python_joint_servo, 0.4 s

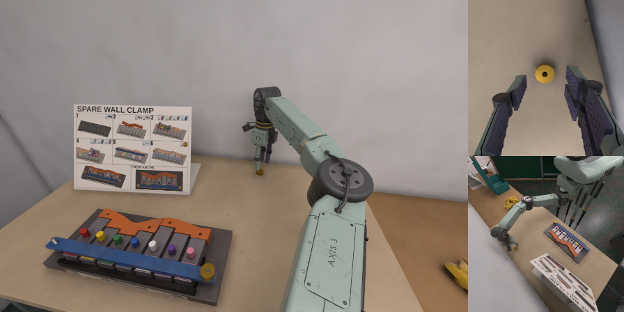R joints 17 101 -83 55 -84 102 -34, 865 126 55, -1 0 -100, 96 -28 -1, 50. Torso joints 581. Base. Camera 241 28 481, 80 27 -54, 32 -95 0
arm.servo_j([0.301, 1.768, -1.454, 0.967, -1.467, 1.781, -0.600])
arm.gripper.move(0.050)
torso.move(0.581)
base.move(0.000, 0.000, 0.000)

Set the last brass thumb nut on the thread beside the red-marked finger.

arm.servo_j([0.312, 1.765, -1.456, 0.993, -1.473, 1.771, -0.588])
